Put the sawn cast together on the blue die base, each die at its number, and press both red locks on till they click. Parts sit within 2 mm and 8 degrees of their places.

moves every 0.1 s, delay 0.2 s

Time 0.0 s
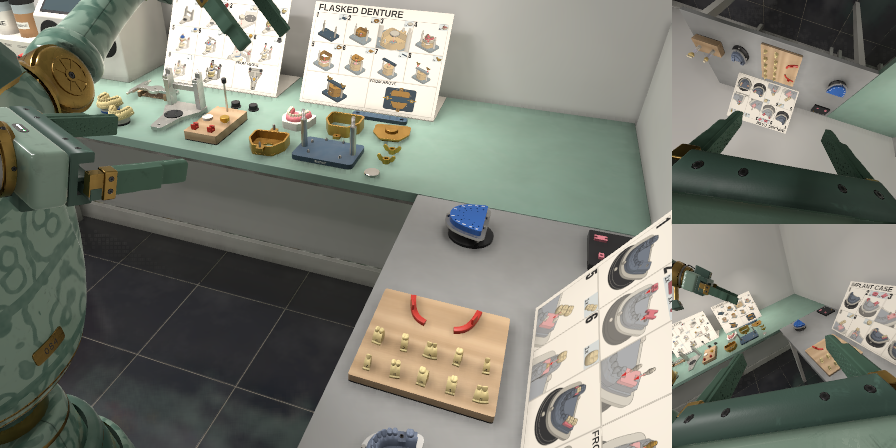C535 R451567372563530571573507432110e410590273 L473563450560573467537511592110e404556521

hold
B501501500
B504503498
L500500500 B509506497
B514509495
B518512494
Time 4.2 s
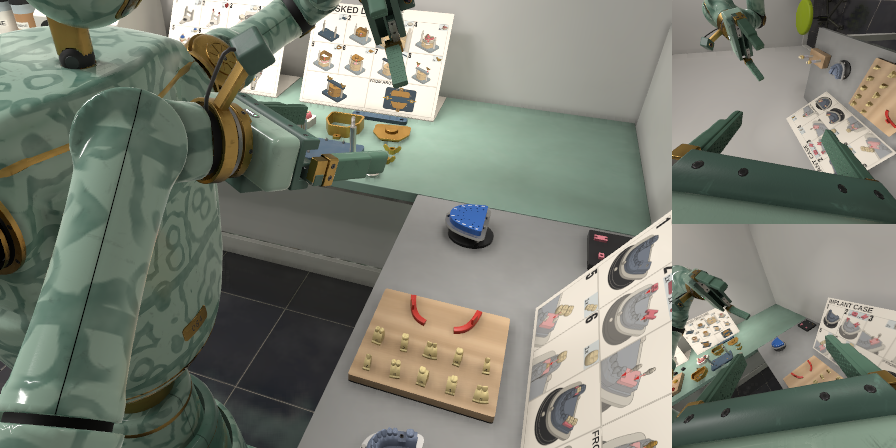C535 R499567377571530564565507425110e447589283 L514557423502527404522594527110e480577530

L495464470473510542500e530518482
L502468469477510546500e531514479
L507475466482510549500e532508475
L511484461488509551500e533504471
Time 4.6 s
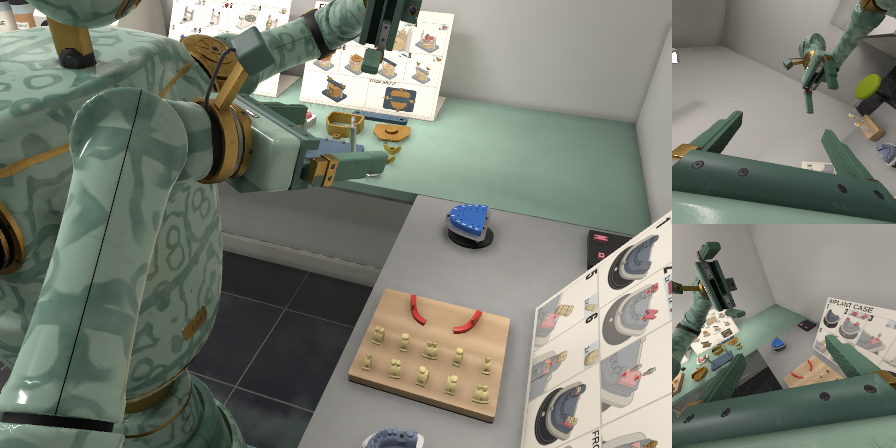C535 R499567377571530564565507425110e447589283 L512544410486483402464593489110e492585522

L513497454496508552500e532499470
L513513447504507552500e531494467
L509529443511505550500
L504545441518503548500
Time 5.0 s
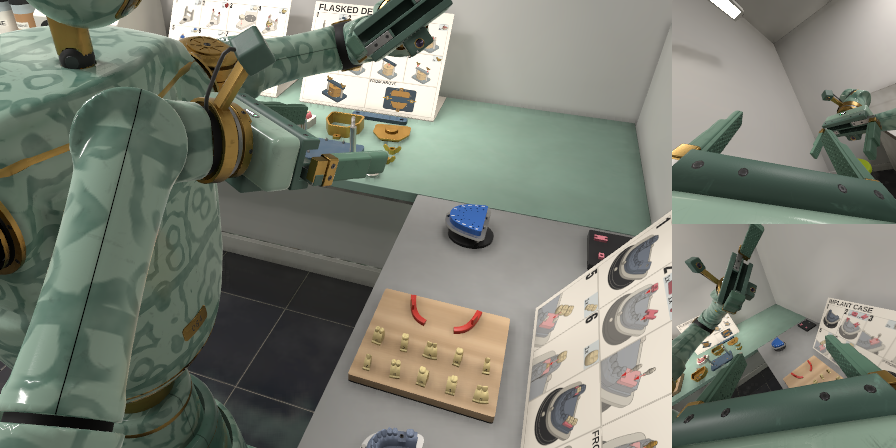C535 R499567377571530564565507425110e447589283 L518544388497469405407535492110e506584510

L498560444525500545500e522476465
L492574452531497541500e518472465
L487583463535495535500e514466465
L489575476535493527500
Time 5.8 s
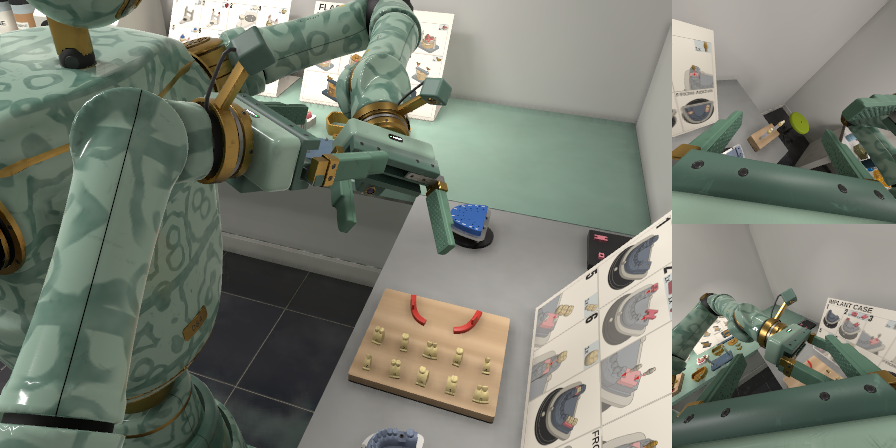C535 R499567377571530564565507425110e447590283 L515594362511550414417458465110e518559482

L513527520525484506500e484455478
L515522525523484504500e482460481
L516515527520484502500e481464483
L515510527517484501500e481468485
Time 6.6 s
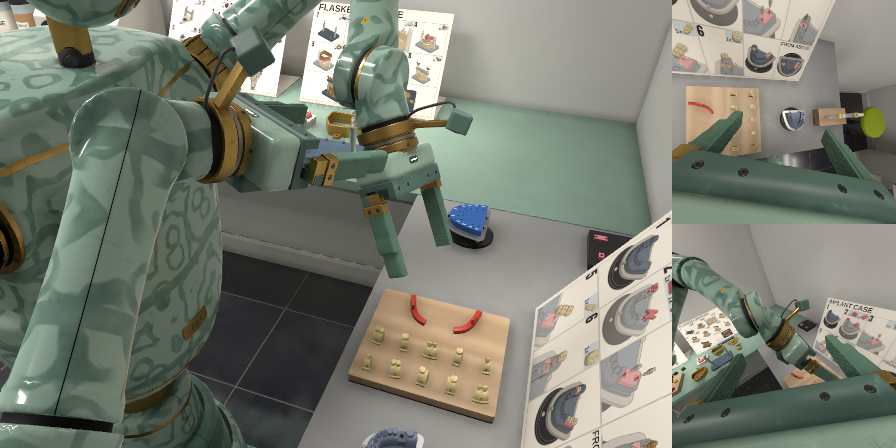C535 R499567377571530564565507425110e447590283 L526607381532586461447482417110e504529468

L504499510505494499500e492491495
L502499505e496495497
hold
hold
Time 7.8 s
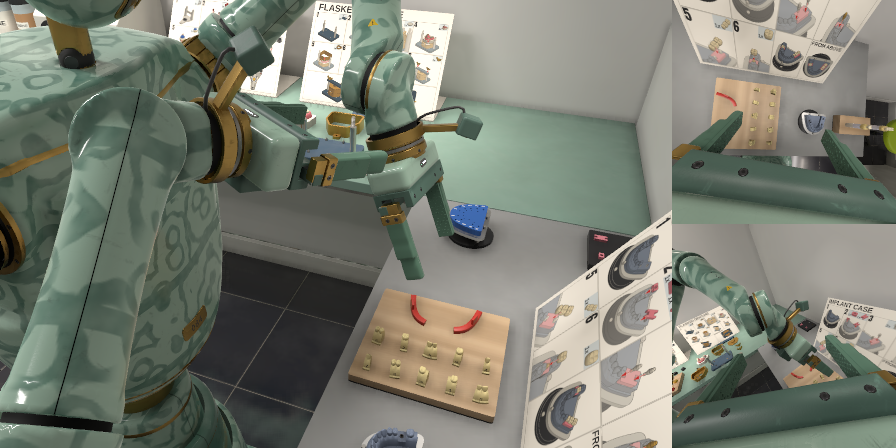C535 R498567377571530564565507425110e447590283 L528614385531591472454489412110e507532465

L502548497510500511460
L503554498512500513465
L502556498512500514468
L502552498511500512500
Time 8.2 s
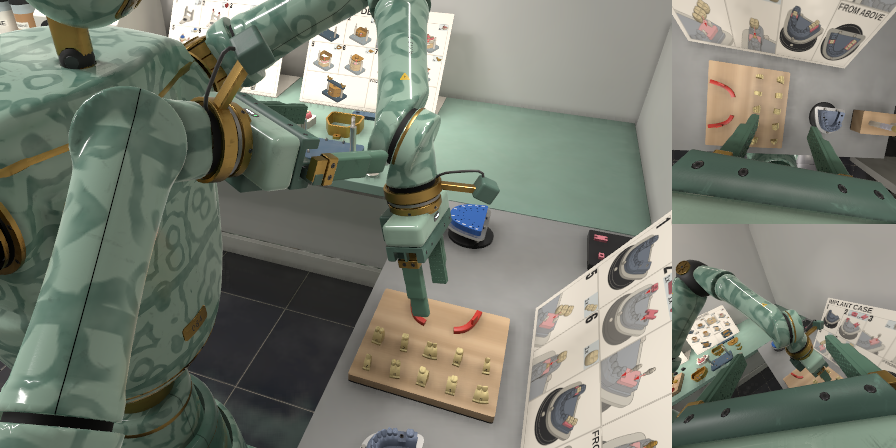C535 R498567377571530564565507425110e447589283 L530637383513598488455495411036e515544454

L501544498508500509500e513543481
L500536499506500506500e509537487
L500529500504500504500
L500521500
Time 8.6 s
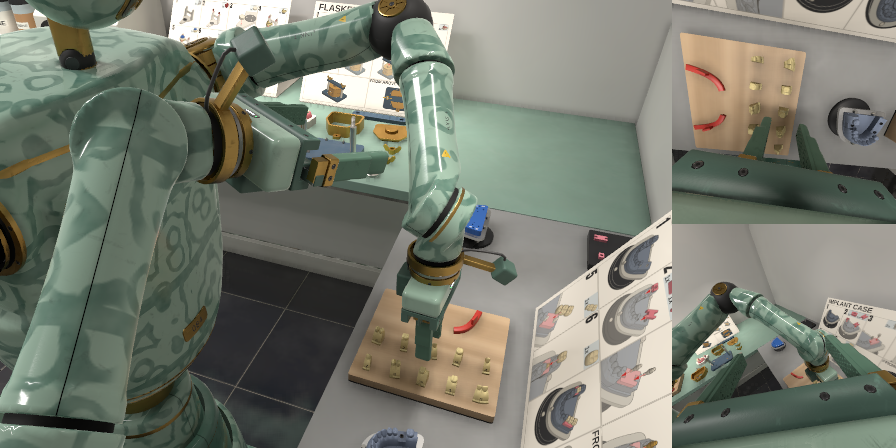C535 R499567377571530564565507425110e447590283 L530653383501600499456499410036e520562446

L500515500
hold
hold
hold
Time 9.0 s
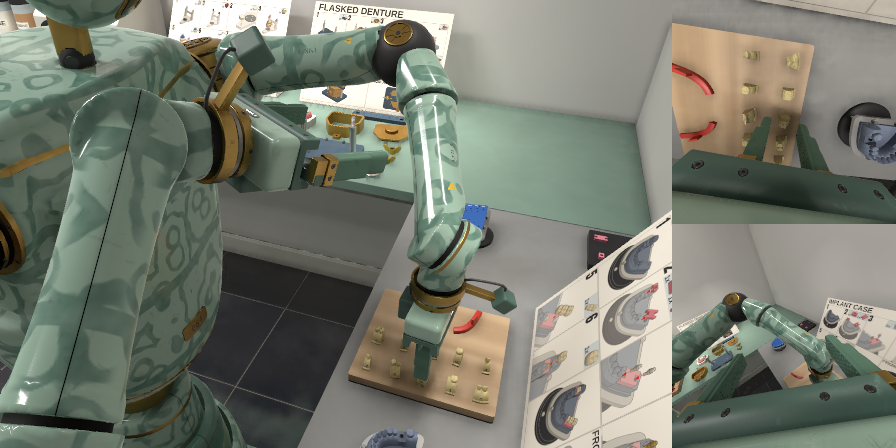C535 R499567377571530564565507425110e447590283 L530660383500600500455500410036e521567443

hold
L498509501500500500494
L497517501500500500490e502514501
L498517501e503517501
L500511501499500500496e502511502
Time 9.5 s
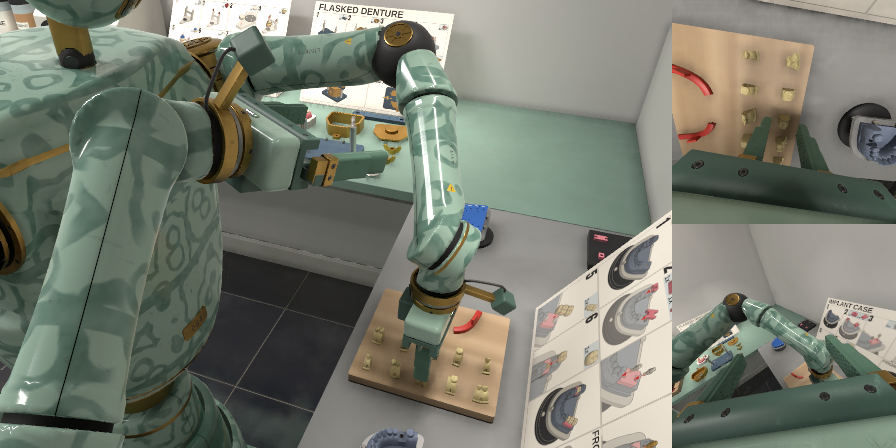C535 R498567377571530564565507425110e447590283 L530663383500600500455500410026e521569443

L500506500
L500502500
hold
hold
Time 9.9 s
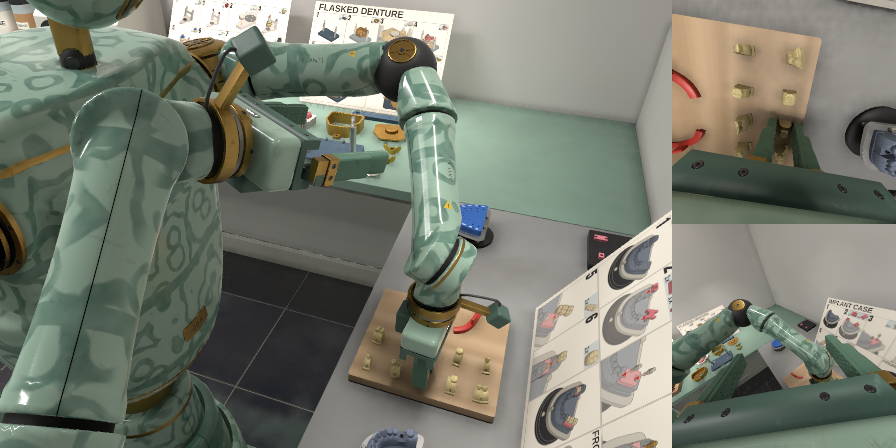C535 R499567377571530564565507425110e447590283 L530667383499600500456499410022e522573444

L500500500500500500478
hold
hold
hold
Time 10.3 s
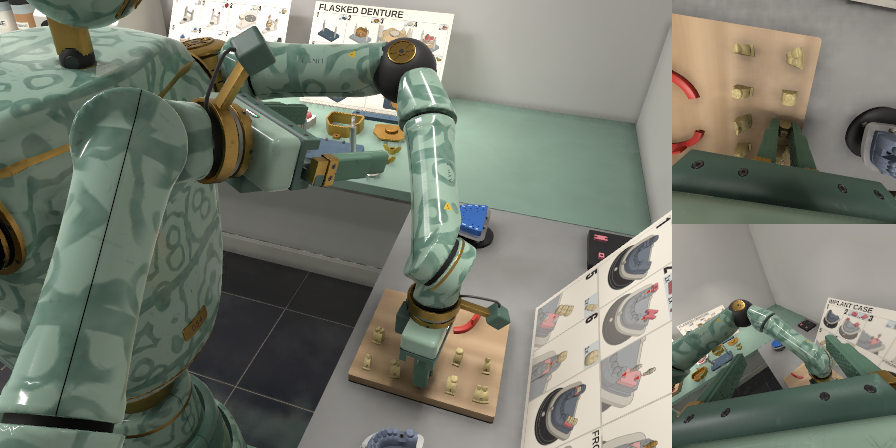C535 R499567377571530564565507425110e447590283 L530667383500600500455500410015e522573444

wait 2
L499492501
L500485503
L503477507499501498500
L507474514497501496500
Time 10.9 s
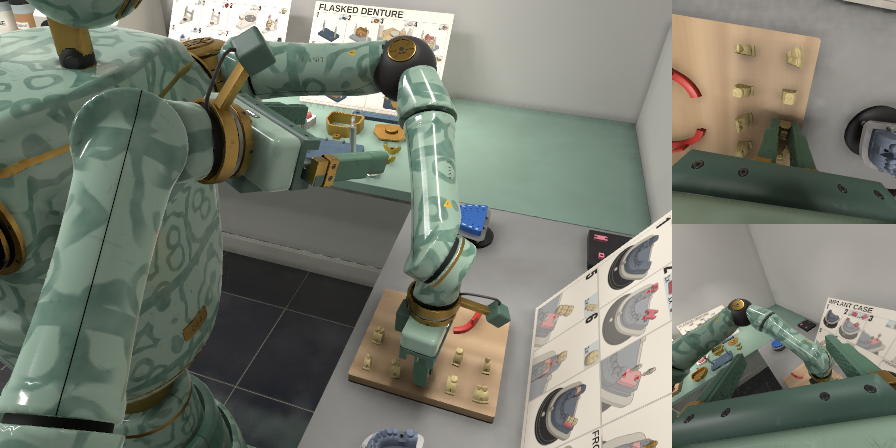C535 R499567377571530564565507425110e447590283 L530664383500600499455499410015e522570445

L513473523494501491500
L518476533491501485500e500486554
L524479543488501479500e498496569
Re500500500 L528482550488501475500e492509579
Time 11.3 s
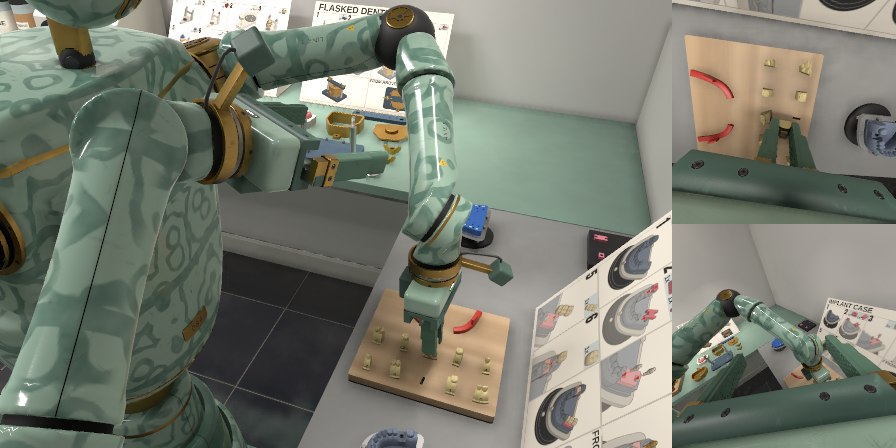C535 R498567377571530564565507425110e447590283 L536653395517598489453498412015e522563460

L529485555493501477500e486517574
L529489558499500481500e481519567
L529491561504500488500e477517557
L528493563508500494500e475514549
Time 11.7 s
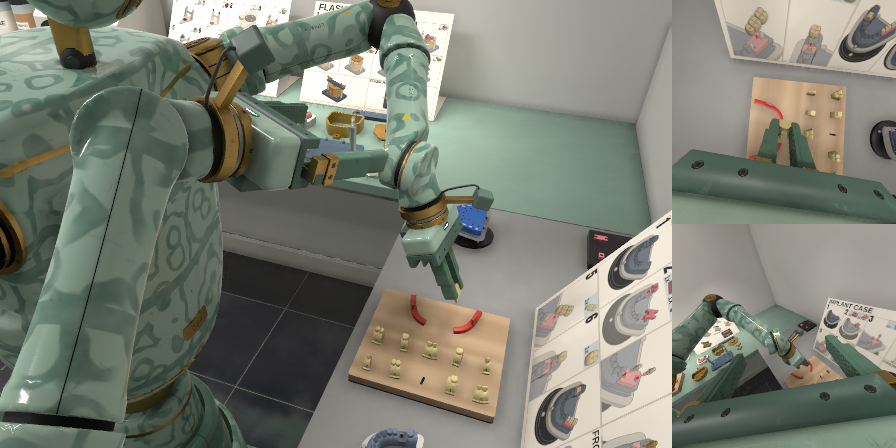C535 R498567377571530564565507425110e447590283 L547647415543588481452504412015e516568491

L526495564511500503500e478506536
L525496564513500511500
L522497562512500520500
L519498559510500526500
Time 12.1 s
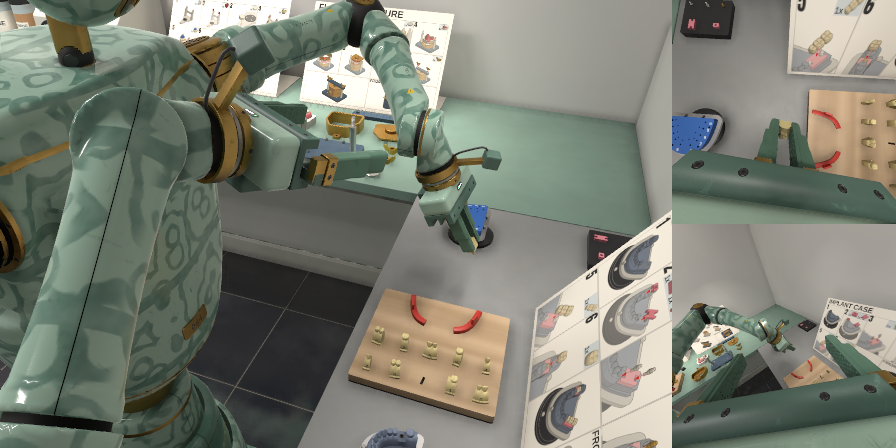C535 R498567377571530564565507425110e447590283 L557645442540591493451515414015e507571508

L515501551506501525500
L513504543503501521500
L512510534502501514500
L510513525501501507500
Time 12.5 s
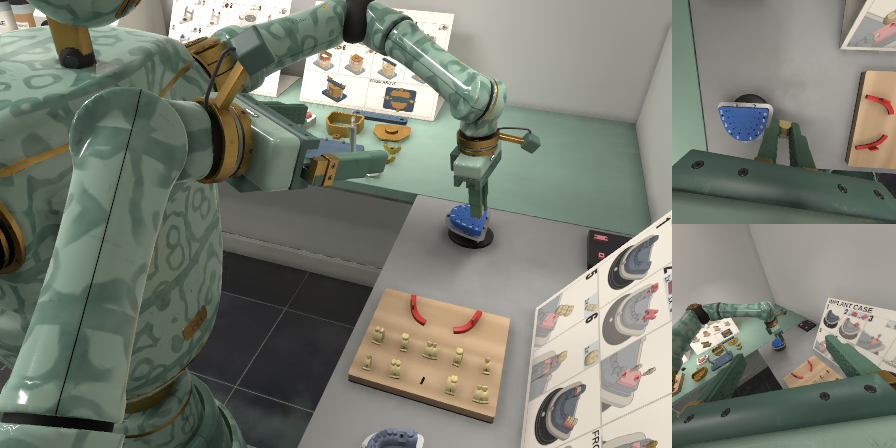C535 R499567377571530564565507425110e447590283 L564646464508600501447505415015e506571508

L506515514501500503500
L502513507
L500509502
L500504500
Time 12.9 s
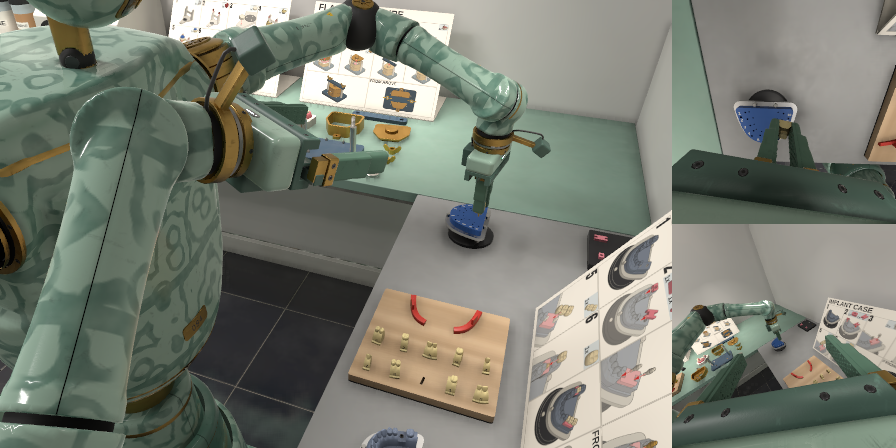C535 R499567377571530564565507425110e447590283 L566652471500600502446502416015e508574506

hold
hold
L500501500
L500502501
L500504501
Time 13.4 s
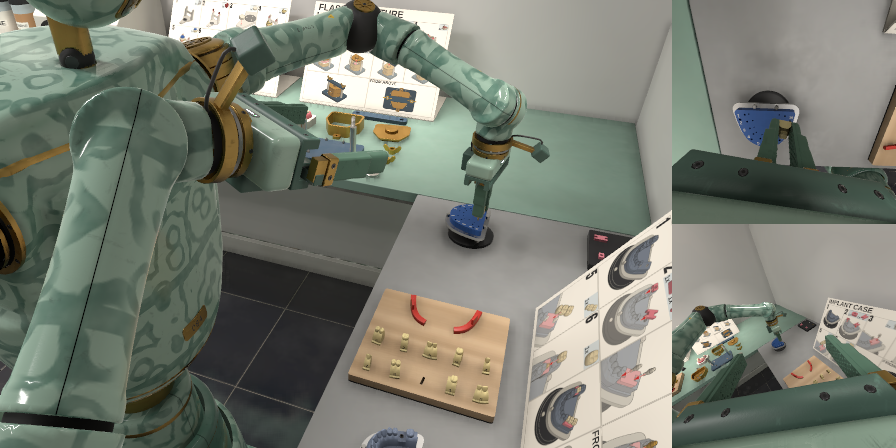C535 R499567377571530564565507425110e447590283 L567653471500600502446502416015e508574506

L501505502
L501505502501500500500
L501504502
L501504501
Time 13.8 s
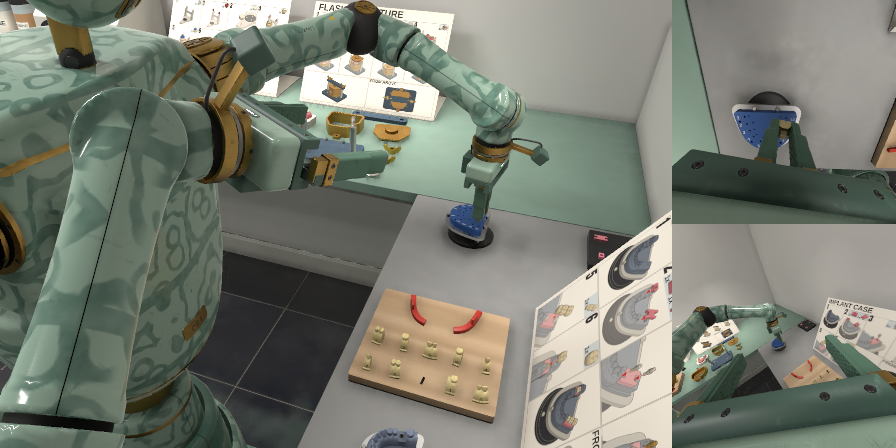C535 R499567377571530564565507425110e447590283 L567655472500600502446502416015e509575506

L501504500
L501503499
L501502499
hold
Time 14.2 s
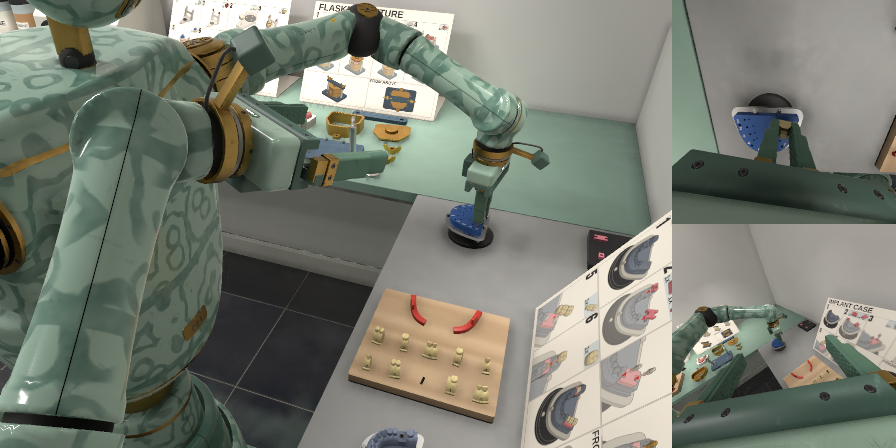C535 R499567377571530564565507425110e447590283 L568657472500600503446502416015e509576505

L501501500
L501502500
L501502500
L500503500
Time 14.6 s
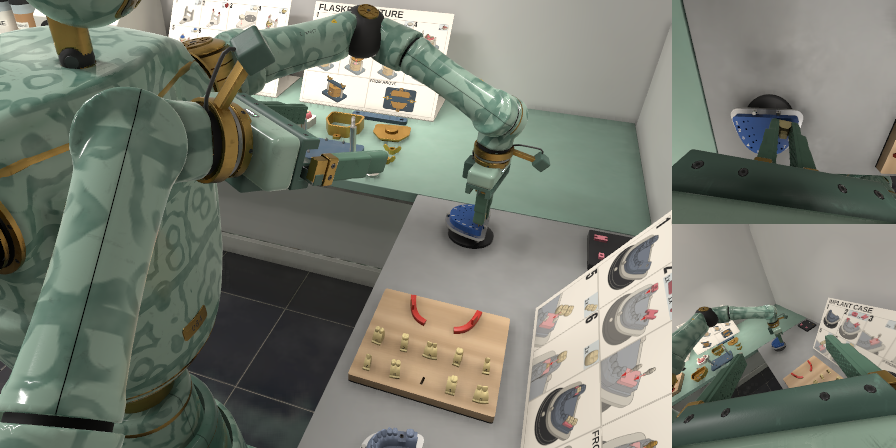C535 R498567377571530564565507425110e447590283 L568658472500600503446502416015e510576504

L500504500
L500505500
L500505500
hold
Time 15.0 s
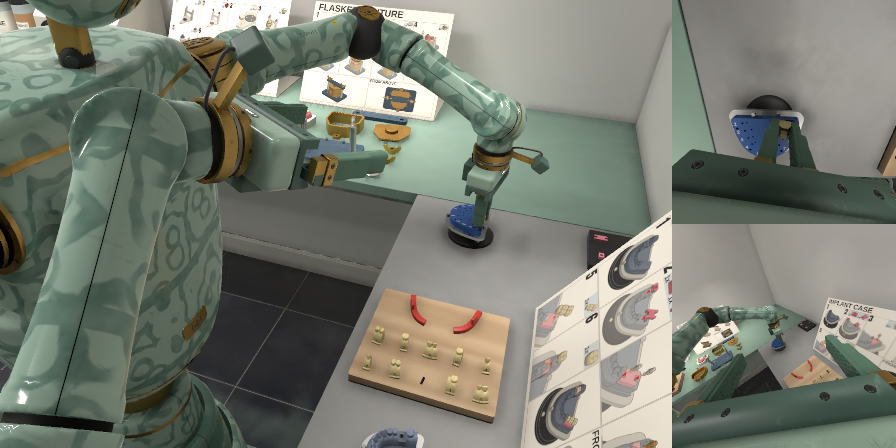C535 R498567377571530564565507425110e447590283 L568659472500600503446502416015e510577504

L500503500
hold
hold
L500500500
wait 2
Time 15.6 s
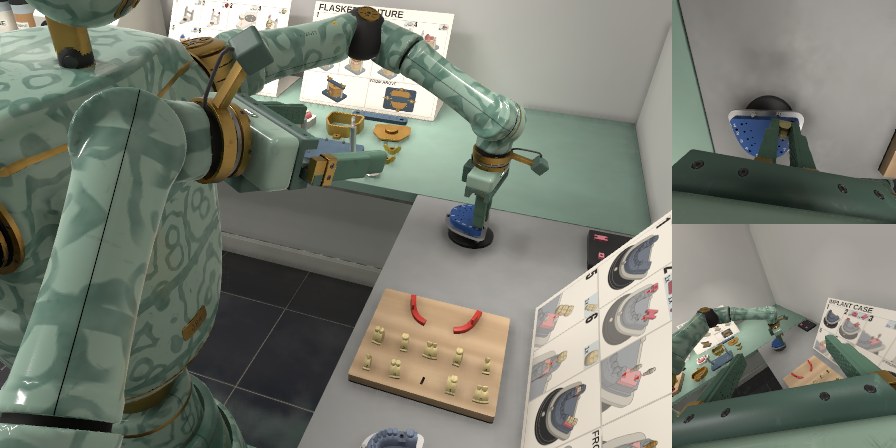C535 R498567377571530564565507425110e447590283 L568659472500600503446502416015e510577504

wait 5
L500500500500500500515
L500500500500500500507
hold
L499499500
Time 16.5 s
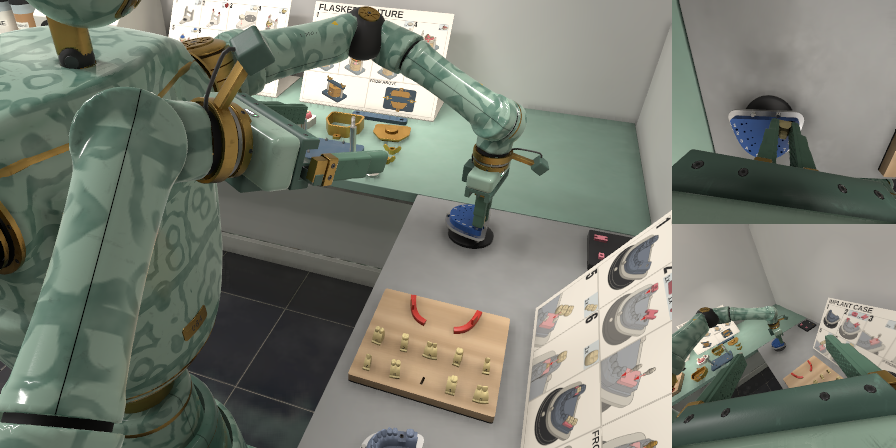C535 R499567377571530564565507425110e447590283 L568659472500600503446502416023e510577504

L499498500
L500494500
L500488498
L497481491500500499500
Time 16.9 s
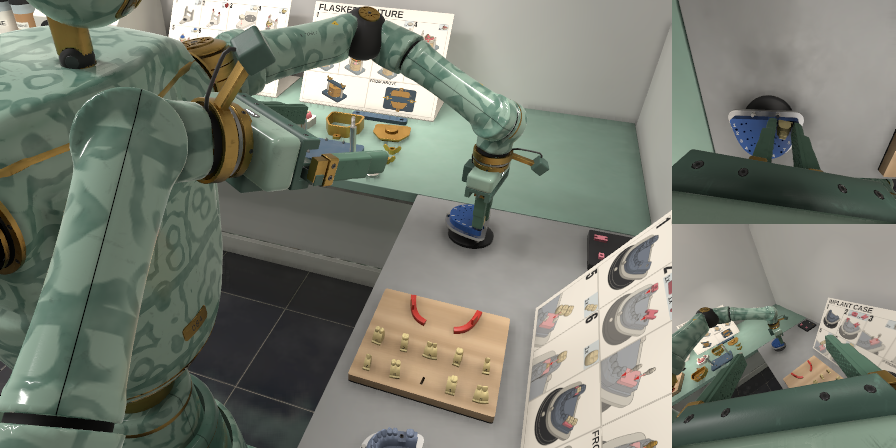C535 R499567377571530564565507425110e447590283 L568659472500600503446502416022e510577504

L495476484500500497500
L492477472499499491500
L490481461498499484505
L489488449496499477500
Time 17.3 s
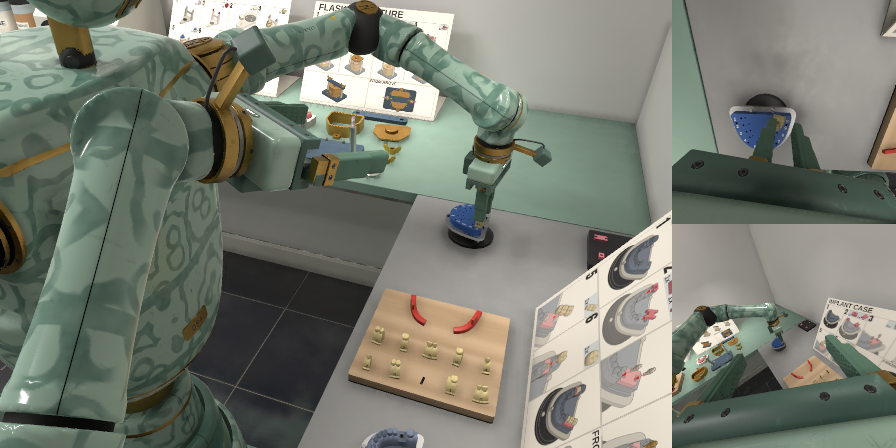C535 R499567377571530564565507425110e447590283 L566650465506600503447505415022e508573506

L488492441492499472504
L485497435489499475500e507501491
L482500433487500483504e514501480
L479503433491500498500e522498465
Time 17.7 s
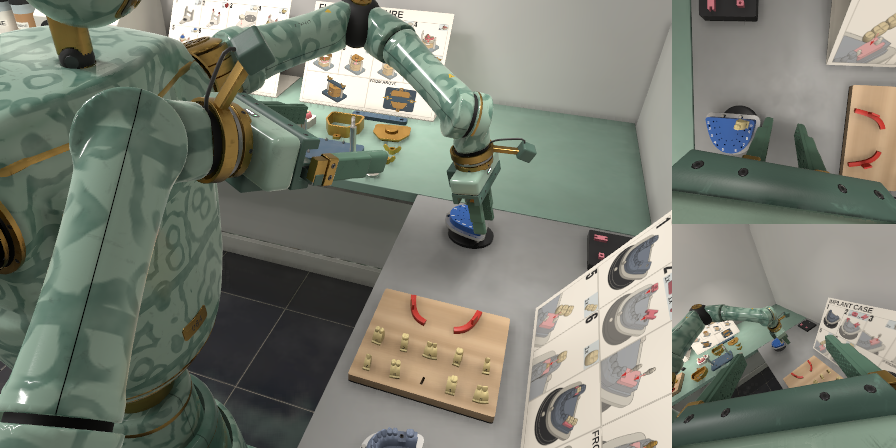C535 R498567377571530564565507425110e447590283 L562646442541591495453516413031e508572505

L476505436495500512500e525493452
L474509440502499523500
L474510443506499528500
L476512449508499526500
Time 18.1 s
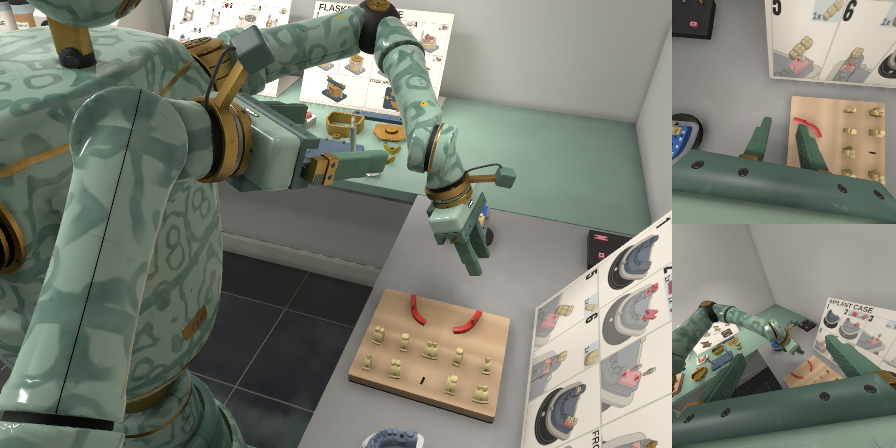C535 R499567377571530564565507425110e447589283 L554648418536593487453506412035e518570486

L480513457508499520500
L485516468505499512500
L490518477502499506500
L495518487501500502500
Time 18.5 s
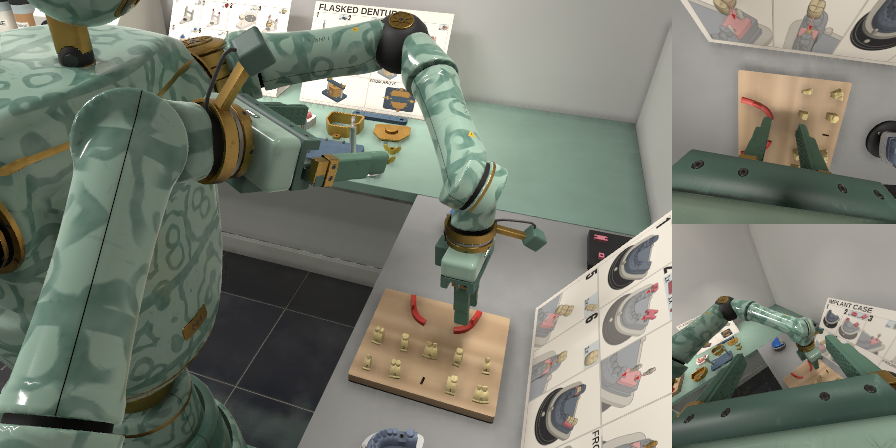C535 R499567377571530564565507425110e447589283 L544655396502600499454500411035e523572461

L497515494
L499508499
hold
L500500501
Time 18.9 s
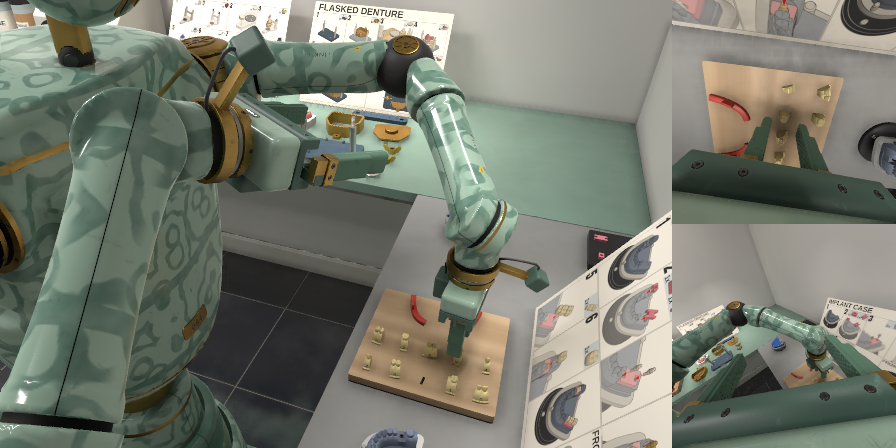C535 R499567377571530564565507425110e447590283 L543661393500600500454500411035e523576456

hold
L500501500500500500495
L500508501
L499516502500501499495
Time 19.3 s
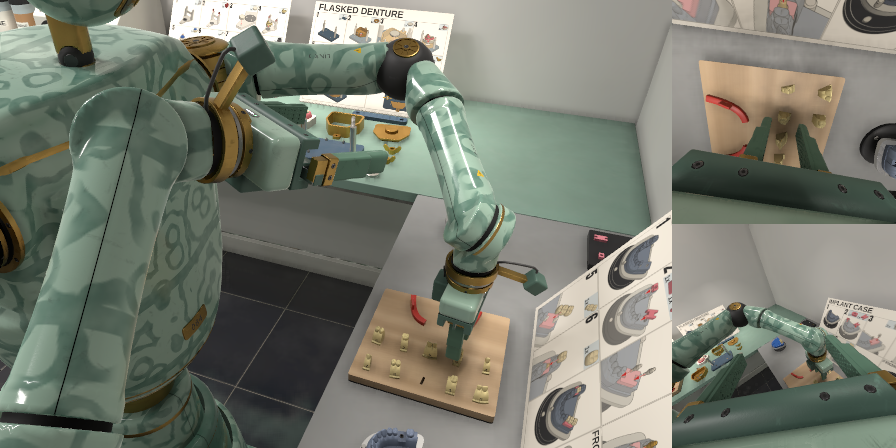C535 R499567377571530564565507425110e447590283 L543661393500600500454500411035e524576456

L499516502
L500511501499500500496
L500506500
L500503500500500500500
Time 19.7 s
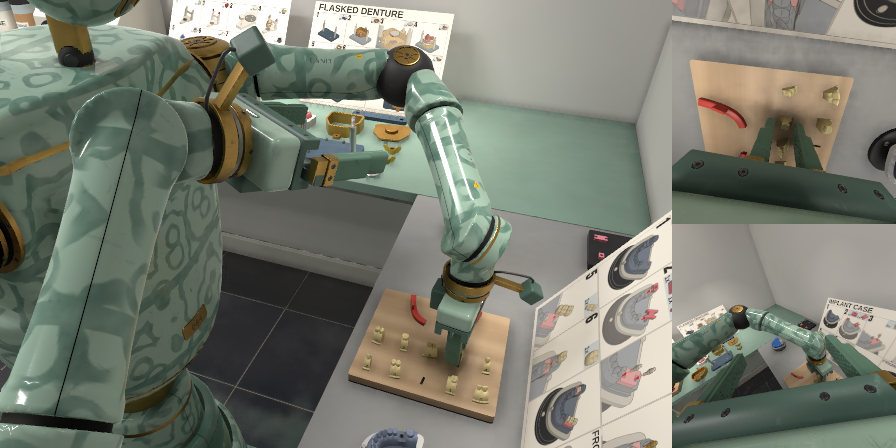C535 R499567377571530564565507425110e447590283 L543666393500600500453500412022e524580456

hold
hold
L499499501500500500478
hold
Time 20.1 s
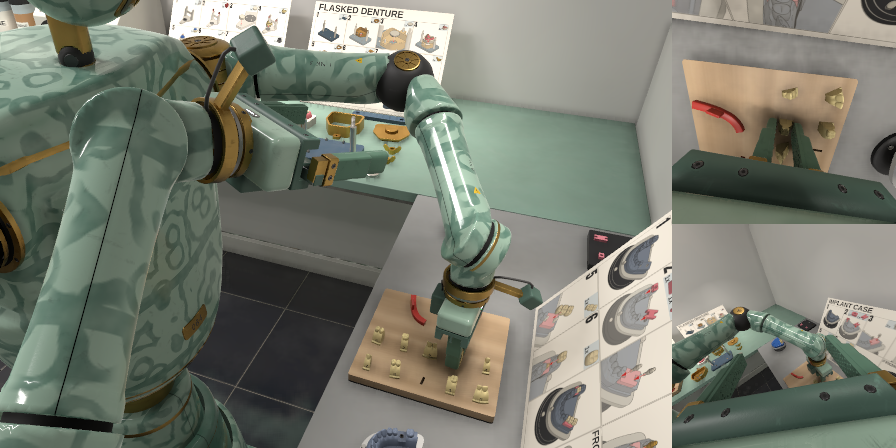C535 R499567377571530564565507425110e447590283 L543668393500600500453500412022e524581455

L500499500
hold
hold
hold
L500493501
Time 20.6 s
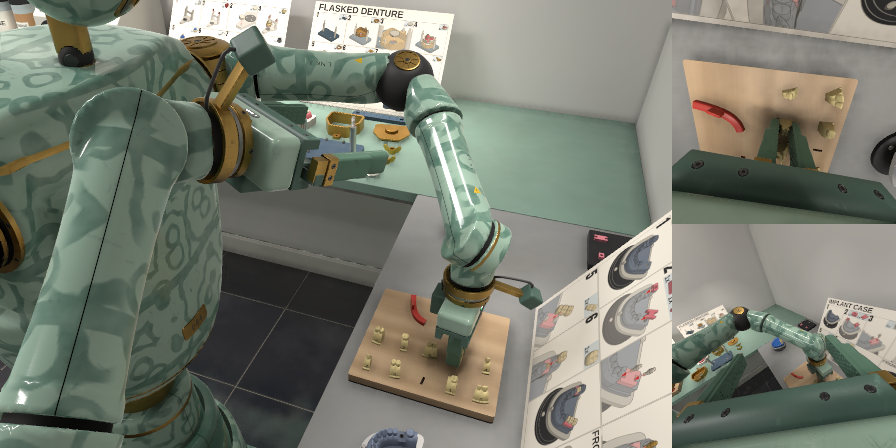C535 R499567377571530564565507425110e447590283 L543668393500600500453500412015e524581455

L500484503500500499500
L501476508499500497500
L504473516497501495500
L509473527494501490500
L513475537492501483500
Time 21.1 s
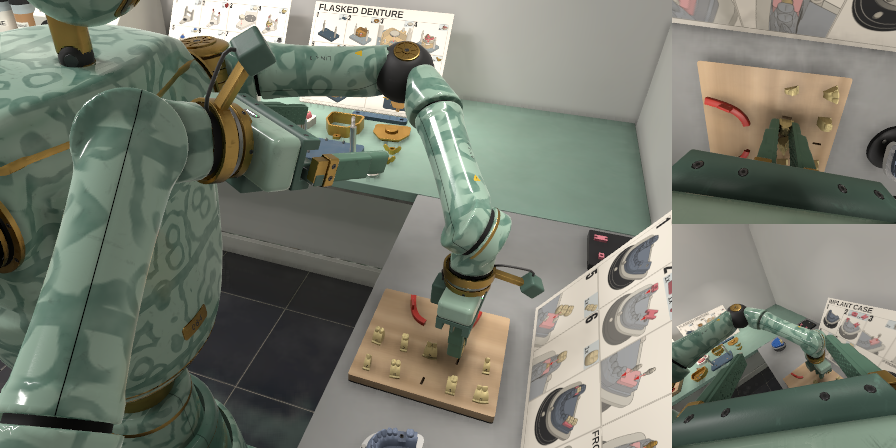C535 R498567377571530564565507425110e447590283 L544659397504600498453500412015e523575462

L517479548491502476500
L519481556492502473500e478496572
L519485562497502477500e473501567
L519489565503501484500e471504557
